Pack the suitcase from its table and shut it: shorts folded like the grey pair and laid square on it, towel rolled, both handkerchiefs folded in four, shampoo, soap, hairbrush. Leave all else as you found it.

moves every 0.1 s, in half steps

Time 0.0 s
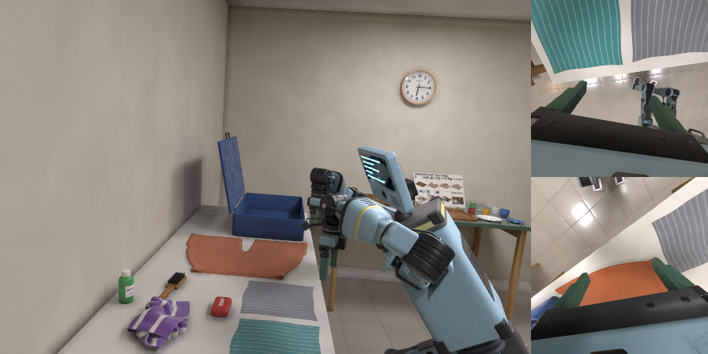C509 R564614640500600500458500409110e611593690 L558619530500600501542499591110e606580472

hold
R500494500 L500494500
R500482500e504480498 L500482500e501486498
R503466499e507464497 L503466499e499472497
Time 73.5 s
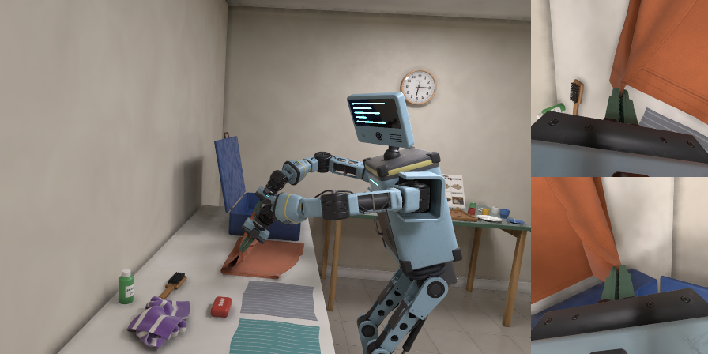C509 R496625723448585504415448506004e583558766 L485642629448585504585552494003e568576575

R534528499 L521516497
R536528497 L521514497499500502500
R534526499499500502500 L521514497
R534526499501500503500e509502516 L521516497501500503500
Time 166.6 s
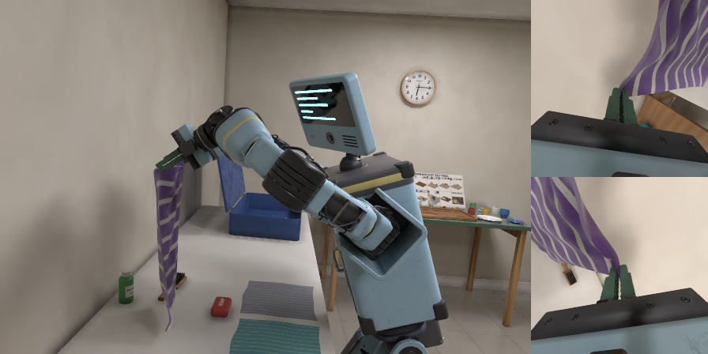C509 R439538552419558507442419506006e509533616 L434538497419558507557582495003e517531430

R499466502 L500466500e506484506
R499482502501500503500 L500482500e502492504
Le502496501
hold
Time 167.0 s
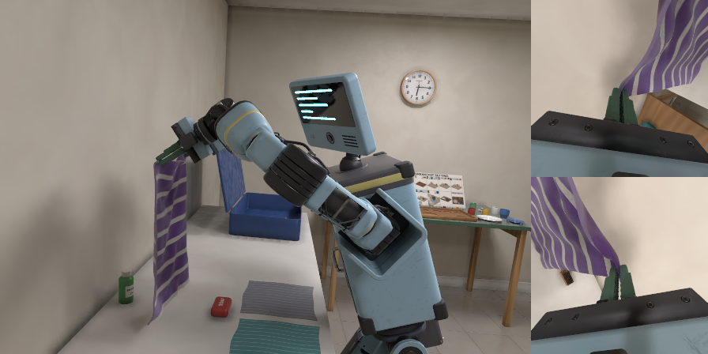C509 R438534552418557507443418505006e510531615 L434534497418558507557582495003e518528431

hold
hold
hold
B500499500
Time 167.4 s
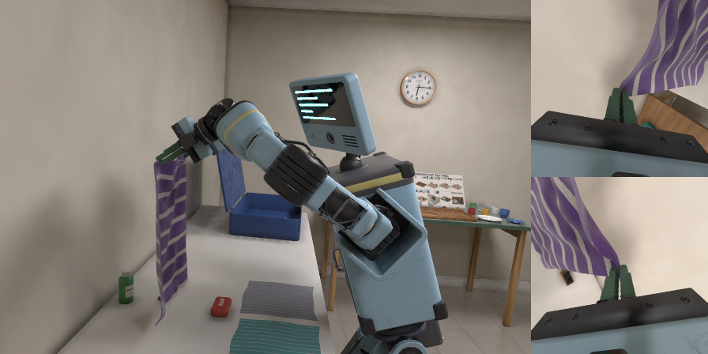C509 R438534552418557507443418505006e510531615 L434534497418557507557582495003e518528431

B499496500
B498493500
B496490500
B495487500
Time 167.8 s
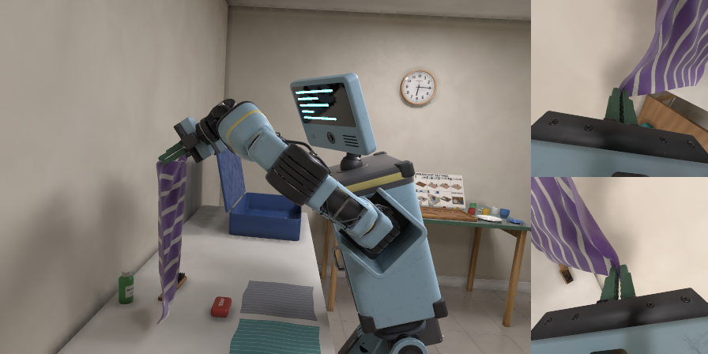C509 R439535554418557507443418505006e511531618 L434535500418557507557582495003e519528434

B494483500
B494480500
B493478499
B492475499
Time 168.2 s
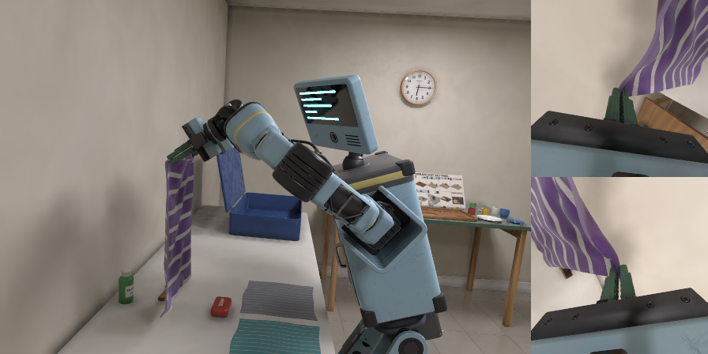C509 R443535564418557508443418505006e515531626 L438535509418557507557582495003e522528442

B491473500
B490471500
B489468500
B489466500
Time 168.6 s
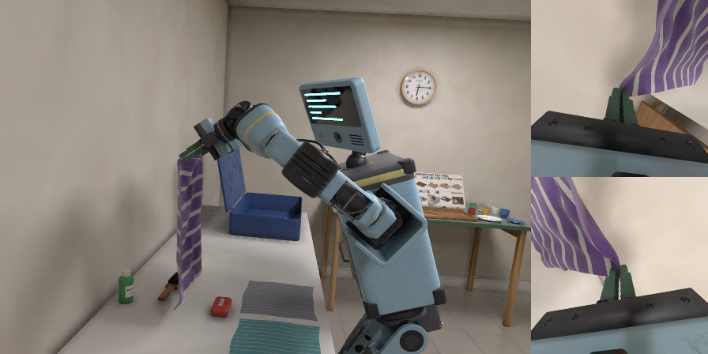C509 R449534577418557508443418505006e520531638 L444535522418557507557582495003e528528454

B489465499
B488464499
B487463500
B487462500
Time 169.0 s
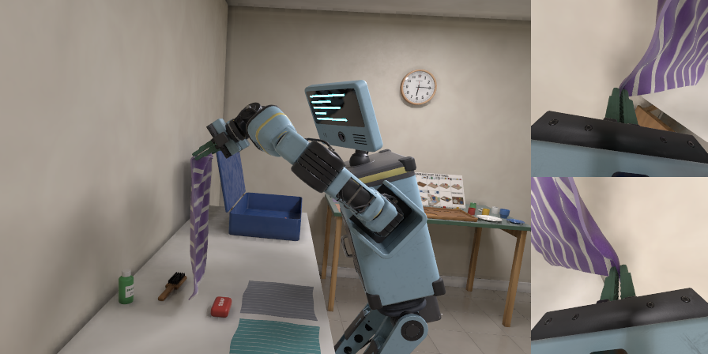C509 R456535593418557508443418506006e527531654 L451535538418557507557582494003e534528470

B487461499
B487461499
B487461500
B488462500
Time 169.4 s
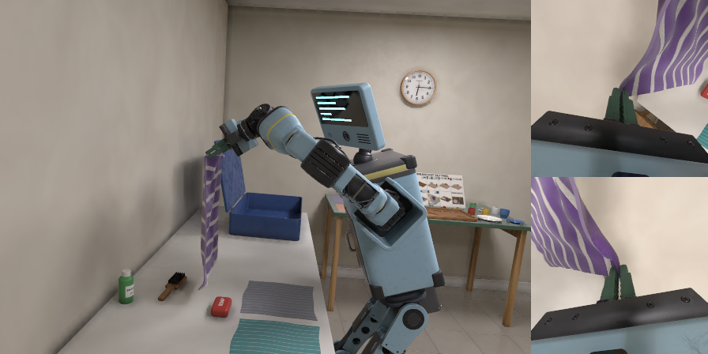C509 R463534610418557508443418506006e534531671 L458534555418557507557582494003e541528487

B488462499
B488463499
B488464500
B488465500
